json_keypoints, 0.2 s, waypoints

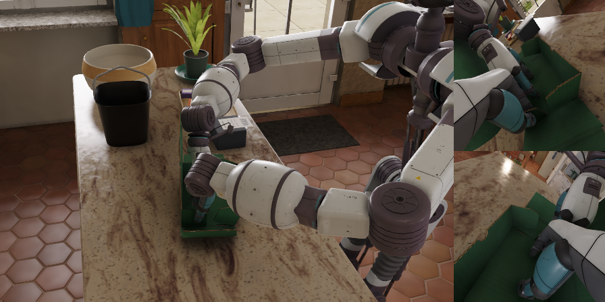R 647 -41 23, 0 0 -100, 25 97 0, 38, tips 23 18 154, 21 98 155, 9 55 93. L 692 48 49, 15 -2 -99, 19 98 1, 0, tips 21 -50 153, 26 -67 155, 9 -54 80. Base. Camera 947 1042 938, -27 -79 -55, -95 30 3
{"right": {"points": [647.3, -41.1, 143.2, 639.8, -68.9, 23.1, 654.3, -12.8, 23.2], "thumb": [23.4, 17.8, 153.8], "index": [21.4, 97.8, 154.7], "middle": [8.7, 54.5, 92.7]}, "left": {"points": [674.8, 50.7, 167.5, 694.4, 58.1, 48.9, 690.5, 38.4, 48.7], "thumb": [21.4, -50.0, 152.9], "index": [25.8, -67.1, 154.9], "middle": [8.7, -54.0, 79.6]}, "base": [0.0, 0.0, 0.000]}

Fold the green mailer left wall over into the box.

{"right": {"points": [647.9, -44.0, 120.9, 640.6, -70.5, 1.0, 654.0, -17.9, 0.8], "thumb": [20.5, 20.7, 153.9], "index": [22.2, 96.4, 154.4]}, "left": {"points": [676.3, 50.3, 156.6, 695.0, 57.8, 37.8, 691.1, 38.2, 37.7], "thumb": [23.5, -70.8, 145.1], "index": [28.6, -46.5, 146.0], "middle": [8.7, -54.8, 79.0]}}
